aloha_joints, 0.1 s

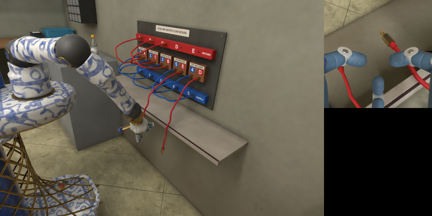R joints 75 76 36 100 -2 17 -102, 471 -214 725, 43 39 -82, 61 55 58, 36, tips 0 -26 132, 23 13 132, -23 13 132. Torso joints 575. Base. Camera 12 -936 1314, 56 69 -46, 79 -61 4
[1.304, 1.318, 0.625, 1.745, -0.030, 0.299, -1.778, 0.25, 0.000, -0.026, 0.132, 0.023, 0.013, 0.132, -0.023, 0.013, 0.132, 0.575, 0.000, 0.000, 0.000]

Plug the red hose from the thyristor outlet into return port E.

[1.294, 1.328, 0.616, 1.734, -0.036, 0.292, -1.779, 0.25, 0.000, -0.026, 0.132, 0.023, 0.013, 0.132, -0.023, 0.013, 0.132, 0.575, 0.000, 0.000, 0.000]
